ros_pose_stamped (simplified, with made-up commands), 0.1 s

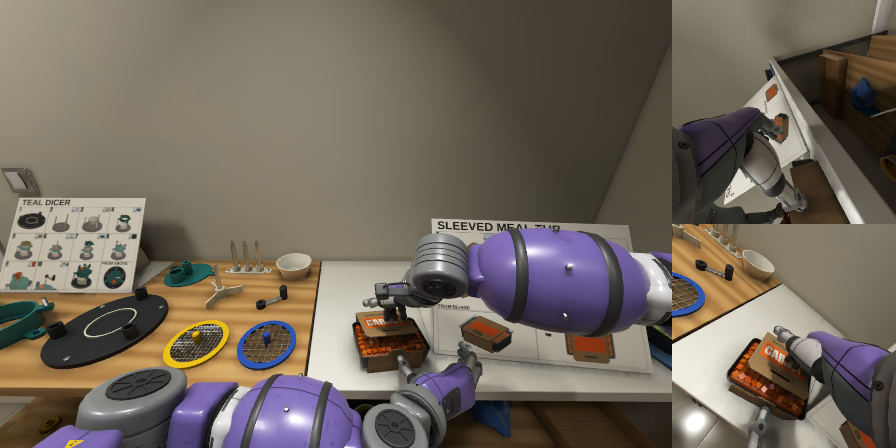R 545 -122 953, -10 -1 -99, 99 9 -10, 0, tips 65 96 80, 17 100 126, 5 84 111, -13 78 106. L 500 -179 930, 94 -8 -34, 5 100 -7, 96, tips 16 7 123, 21 -106 124, 4 -106 125, -13 -107 122. Base. Camera 190 0 1318, 94 0 -34, 0 -100 0
right_pose: {position: {x: 0.5448, y: -0.1221, z: 0.9526}, orientation: {x: -0.674, y: -0.737, z: 0.039, w: 0.033}}
right_gripper: {position: 0.0000}
right_thumb: {thumb_x: 0.0647, thumb_y: 0.0962, thumb_z: 0.0797}
right_index: {index_x: 0.0175, index_y: 0.1002, index_z: 0.1257}
right_middle: {middle_x: 0.0051, middle_y: 0.0845, middle_z: 0.1107}
right_ring: {ring_x: -0.0134, ring_y: 0.0781, ring_z: 0.1059}
left_pose: {position: {x: 0.4996, y: -0.1792, z: 0.9296}, orientation: {x: 0.002, y: 0.820, z: -0.045, w: 0.571}}
left_gripper: {position: 0.0960}
left_thumb: {thumb_x: 0.0155, thumb_y: 0.0070, thumb_z: 0.1234}
left_index: {index_x: 0.0211, index_y: -0.1057, index_z: 0.1242}
left_middle: {middle_x: 0.0040, middle_y: -0.1062, middle_z: 0.1253}
left_ring: {ring_x: -0.0125, ring_y: -0.1069, ring_z: 0.1216}
base: {forward: 0.0000, left: 0.0000, turn_left: 0.000}

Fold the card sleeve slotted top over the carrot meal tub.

right_pose: {position: {x: 0.5448, y: -0.1227, z: 0.9519}, orientation: {x: -0.675, y: -0.736, z: 0.041, w: 0.034}}
right_thumb: {thumb_x: 0.0648, thumb_y: 0.0962, thumb_z: 0.0797}
right_index: {index_x: 0.0215, index_y: 0.1072, index_z: 0.1237}
right_middle: {middle_x: 0.0055, middle_y: 0.0850, middle_z: 0.1112}
right_ring: {ring_x: -0.0135, ring_y: 0.0786, ring_z: 0.1062}
left_pose: {position: {x: 0.4999, y: -0.1794, z: 0.9295}, orientation: {x: 0.003, y: 0.820, z: -0.045, w: 0.571}}
left_thumb: {thumb_x: 0.0148, thumb_y: 0.0066, thumb_z: 0.1235}
left_index: {index_x: 0.0211, index_y: -0.1056, index_z: 0.1242}
base: {forward: 0.0001, left: -0.0002, turn_left: 0.000}
